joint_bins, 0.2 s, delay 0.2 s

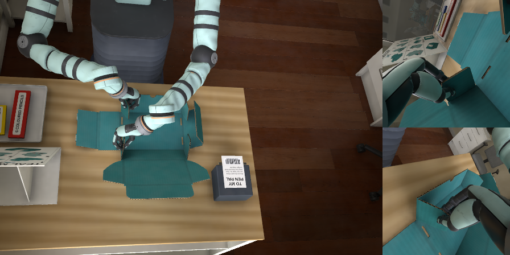R joints 56 29 -44 98 98 -97 -13, 462 -21 69, 15 -11 -98, -21 97 -14, 0, tips 11 32 103, 17 41 104, 2 42 105. L joints 62 13 -30 63 84 -72 -47, 614 -37 67, 36 -11 -93, 7 99 -9, 0, tips 12 -33 104, 18 -42 105, 4 -42 105. Torso joints 208. Base. Camera 1066 -64 1221, -40 21 -89, 7 98 19

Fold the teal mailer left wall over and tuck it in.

114 131 142 135 120 137 131 0 128 128 128 128 128 128 128 128 128 131 128 121 131 114 128 147 0 128 128 128 128 128 128 128 128 128 128 128 128 128
